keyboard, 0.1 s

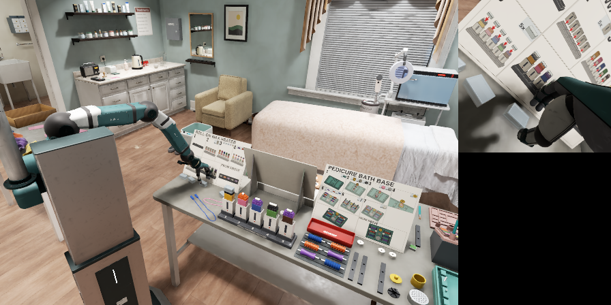R -141 910 1382, 11 99 -8, 60 0 80, 47, tips 15 16 124, 21 78 125, 4 78 125. Base. Camera 958, 1 46 89, 100 -1 0

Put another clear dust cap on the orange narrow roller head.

> x1 thumb 0 2 1 index 0 -1 0 middle 0 -2 0
